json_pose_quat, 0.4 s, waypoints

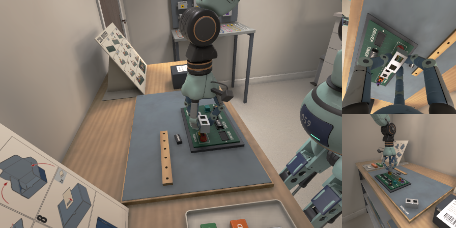R 457 65 81, 0 0 -100, 100 1 0, 26, tips 0 -25 146, 15 12 145, -16 11 144. Base. Camera 545 551 417, -1 -85 -52, -99 7 -9
{"arm": {"position": [0.457, 0.065, 0.081], "rotation": [0.001, 0.702, 0.712, -0.001], "gripper": 0.026, "thumb": [0.000, -0.025, 0.146], "index": [0.015, 0.012, 0.145], "middle": [-0.016, 0.011, 0.144]}, "base": [0.000, 0.000, 0.000]}

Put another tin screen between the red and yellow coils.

{"arm": {"position": [0.457, 0.065, 0.064], "gripper": 0.011, "thumb": [0.000, -0.014, 0.142], "index": [0.009, 0.003, 0.141], "middle": [-0.011, 0.004, 0.141]}}
